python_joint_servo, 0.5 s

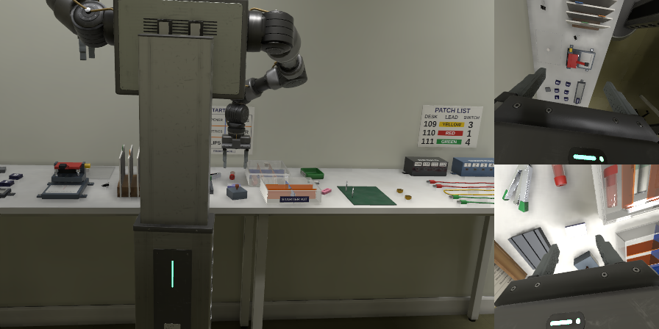R joints 69 18 -105 79 -65 -15 -31, 503 -160 894, 0 0 -100, 3 -100 0, 69. L joints 143 50 -133 117 -76 28 -120, 440 388 1301, 0 0 -100, -100 -4 0, 110. Torso joints 930. Base. Camera -1426 -158 1431, 96 -2 -27, -1 -100 4
right.servo_j([1.212, 0.320, -1.830, 1.387, -1.143, -0.268, -0.549])
right.gripper.move(0.069)
left.servo_j([2.494, 0.865, -2.329, 2.046, -1.326, 0.494, -2.086])
left.gripper.move(0.110)
torso.move(0.930)
base.move(0.000, 0.000, 0.000)

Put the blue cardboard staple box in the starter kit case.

right.servo_j([1.154, 0.281, -1.882, 1.268, -1.047, -0.260, -0.620])
left.servo_j([2.492, 0.865, -2.330, 2.045, -1.325, 0.493, -2.087])
